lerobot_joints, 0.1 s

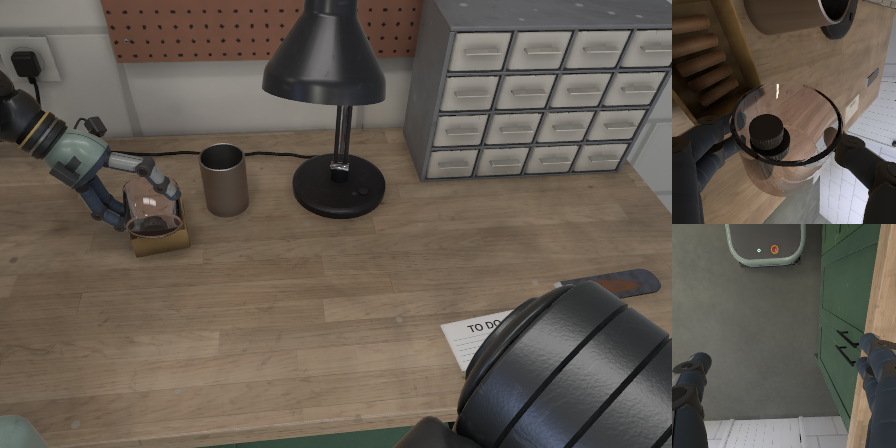R joints -32 113 122 0 -113 -58, 474 95 1161, 0 0 -100, 0 100 0, 126, tips 0 -75 146, 12 74 147, -12 74 147. L joints 91 90 56 45 -97 80, 212 619 1019, 70 -11 -71, 69 -16 71, 71, tips 0 46 146, 12 -42 146, -12 -44 146. Torso joints 686. Camera 387 38 1547, 11 70 -70, 99 -12 4
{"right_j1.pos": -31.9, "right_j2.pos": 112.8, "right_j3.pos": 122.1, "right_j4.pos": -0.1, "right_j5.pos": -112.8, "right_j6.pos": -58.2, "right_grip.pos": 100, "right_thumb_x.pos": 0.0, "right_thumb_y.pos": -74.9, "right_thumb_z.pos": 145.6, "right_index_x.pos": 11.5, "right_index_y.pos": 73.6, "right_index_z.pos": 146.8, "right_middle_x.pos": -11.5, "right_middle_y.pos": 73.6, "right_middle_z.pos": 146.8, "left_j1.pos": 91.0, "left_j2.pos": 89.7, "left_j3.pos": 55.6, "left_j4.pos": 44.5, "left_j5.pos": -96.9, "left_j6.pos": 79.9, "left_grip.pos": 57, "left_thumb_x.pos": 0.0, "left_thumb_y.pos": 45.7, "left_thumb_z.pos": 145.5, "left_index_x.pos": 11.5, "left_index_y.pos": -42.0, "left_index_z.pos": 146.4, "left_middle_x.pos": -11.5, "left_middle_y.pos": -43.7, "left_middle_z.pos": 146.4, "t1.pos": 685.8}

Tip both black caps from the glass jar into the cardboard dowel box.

{"right_j1.pos": -31.9, "right_j2.pos": 112.8, "right_j3.pos": 122.0, "right_j4.pos": -0.1, "right_j5.pos": -112.8, "right_j6.pos": -58.2, "right_grip.pos": 100, "right_thumb_x.pos": 0.0, "right_thumb_y.pos": -74.9, "right_thumb_z.pos": 145.6, "right_index_x.pos": 11.5, "right_index_y.pos": 73.6, "right_index_z.pos": 146.8, "right_middle_x.pos": -11.5, "right_middle_y.pos": 73.6, "right_middle_z.pos": 146.8, "left_j1.pos": 91.1, "left_j2.pos": 88.4, "left_j3.pos": 76.8, "left_j4.pos": 46.0, "left_j5.pos": -99.7, "left_j6.pos": 89.7, "left_grip.pos": 45, "left_thumb_x.pos": 0.0, "left_thumb_y.pos": 31.9, "left_thumb_z.pos": 144.6, "left_index_x.pos": 11.5, "left_index_y.pos": -30.8, "left_index_z.pos": 145.6, "left_middle_x.pos": -11.5, "left_middle_y.pos": -31.4, "left_middle_z.pos": 145.6, "t1.pos": 685.9}
